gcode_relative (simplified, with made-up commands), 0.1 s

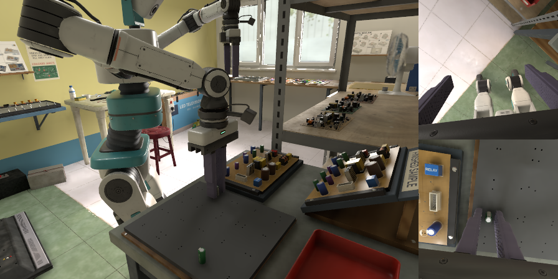R 264 -501 891, 0 0 -100, -75 -66 0, 23. L 439 39 1119, 0 0 -100, 0 -100 0, 128. Base. Camera 170 -1041 1217, 14 93 -34, 99 -16 -4

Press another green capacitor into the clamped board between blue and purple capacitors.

T1 G91 G1 X0.0 Y0.0 Z0.0 A0.0 B0.0 C0.0 S0.0
